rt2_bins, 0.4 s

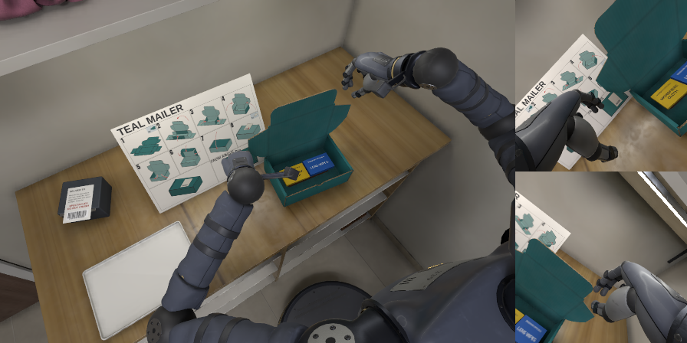R 567 -127 329, 24 4 -97, 96 14 24, 14, tips 15 32 125, 24 60 126, 6 62 125, -10 40 66, -22 39 60. L 517 193 174, 9 -2 -100, -98 19 -9, 73, tips 15 -2 125, 24 -90 125, 6 -90 125, -10 -40 66, -21 -39 59. Base. Camera 146 311 870, 47 -19 -86, -39 -92 -1

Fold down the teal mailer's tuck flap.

0 161 185 124 128 122 104 255 128 132 128 128 123 128 128 123 128 128 128 128 128 128 128 127 131 129 128 128 128 62 128 128 128 128 128 128 128 128 128 128 128 128 128 128 128 128 128 128
